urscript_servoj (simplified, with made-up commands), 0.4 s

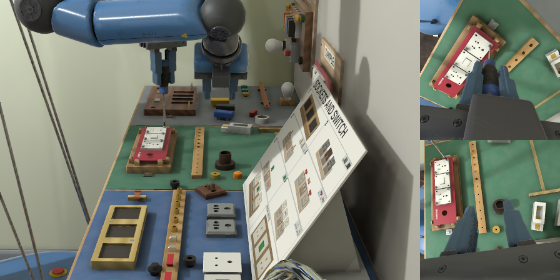R joints 14 14 82 42 -104 84, 509 -175 181, 0 67 -75, 100 0 -1, 37. L joints -29 -1 105 0 -104 146, 386 46 149, 0 0 -100, 89 45 0, 22. Torso joints 721. Base. Camera 487 -1382 510, 0 94 -34, 100 0 1
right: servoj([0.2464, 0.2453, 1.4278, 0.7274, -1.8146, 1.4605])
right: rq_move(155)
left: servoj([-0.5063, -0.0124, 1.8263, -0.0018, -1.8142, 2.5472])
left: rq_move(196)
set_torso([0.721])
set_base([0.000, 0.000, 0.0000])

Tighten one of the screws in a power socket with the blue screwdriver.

right: servoj([0.2462, 0.2463, 1.4262, 0.7274, -1.8145, 1.4605])
left: servoj([-0.5052, -0.0118, 1.8167, -0.0027, -1.8023, 1.6851])
left: rq_move(254)
set_base([0.000, 0.000, 0.0001])
